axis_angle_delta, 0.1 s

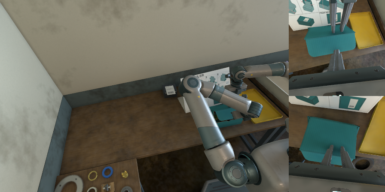R 536 -76 179, -16 0 -99, 2 -100 0, 28. L 427 -48 191, 46 -22 -86, -8 -98 20, 0. Base. Camera -129 569 1101, 71 -4 -71, -17 -98 -11

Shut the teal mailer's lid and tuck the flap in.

right position: 0.1 0.0 0.1; rotation: 0.02 0.04 -1.00 1.5; gripper: 2.8
left position: 1.1 0.4 -2.3; rotation: 0.03 0.03 -1.00 1.6; gripper: 0.2
base: 0.0 0.0 0.0
